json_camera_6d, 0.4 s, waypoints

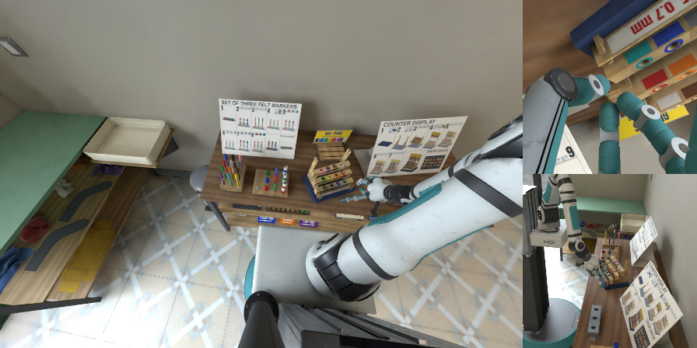R 463 57 821, -15 -8 98, -25 -96 -12, 12, tips 0 -14 147, 109 -35 133, 8 11 146, -9 11 147, -113 -36 129. Base. Camera 844, 0 -51 -86
{"arm": {"position": [0.463, 0.057, 0.821], "rotation": [-0.955, 0.268, -0.127, -0.253, -0.960, -0.123], "gripper": 0.012, "thumb": [0.000, -0.014, 0.147], "index": [0.109, -0.035, 0.133], "middle": [0.008, 0.011, 0.146], "ring": [-0.009, 0.011, 0.147], "little": [-0.113, -0.036, 0.129]}, "base": [0.000, 0.000, 0.000]}

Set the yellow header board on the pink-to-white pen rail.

{"arm": {"position": [0.453, -0.008, 0.740], "rotation": [-0.958, 0.257, -0.126, -0.246, -0.964, -0.095], "gripper": 0.020, "thumb": [0.000, -0.018, 0.147], "index": [0.113, -0.036, 0.129], "middle": [0.010, 0.014, 0.146], "ring": [-0.011, 0.014, 0.147], "little": [-0.112, -0.036, 0.130]}, "base": [0.000, 0.000, 0.000]}
